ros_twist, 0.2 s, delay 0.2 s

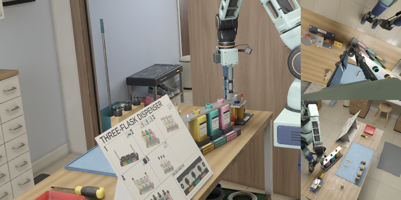R 381 -258 167, 0 -1 -100, -59 81 0, 24. Base. Camera -252 1525 694, 46 -84 -27, -88 -46 -8

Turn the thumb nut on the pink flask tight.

twist: {linear: {x: 0.004, y: 0.002, z: 0.000}, angular: {x: 0.01, y: -0.02, z: -2.07}}
gripper: {position: 0.000}
cmd_vel: {linear: {x: 0.000, y: 0.000}, angular: {z: 0.00}}
